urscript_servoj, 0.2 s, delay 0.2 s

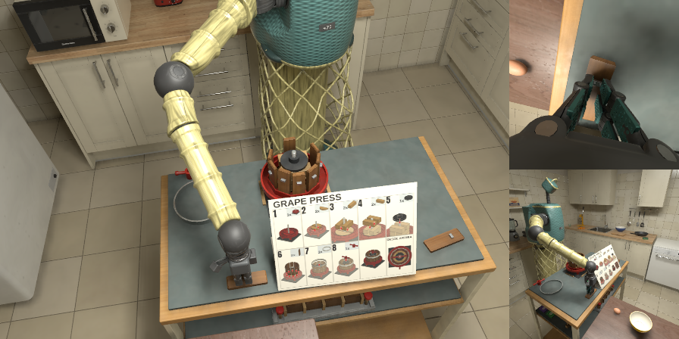R joints 90 45 59 62 106 63 -71, 891 -505 905, 0 0 -100, -99 10 0, 15. Torso joints 815. Base. Camera 1508 -527 2110, -64 10 -76, 24 97 -8
servoj([1.5714, 0.7858, 1.0324, 1.0769, 1.8494, 1.0986, -1.2456])
rq_move(221)
set_torso([0.815])
set_base([0.000, 0.000, 0.0000])

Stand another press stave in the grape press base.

servoj([1.7113, 0.8173, 0.9923, 1.2104, 1.7164, 1.1969, -1.1947])
rq_move(239)
set_torso([0.814])
set_base([0.000, 0.000, -0.0003])
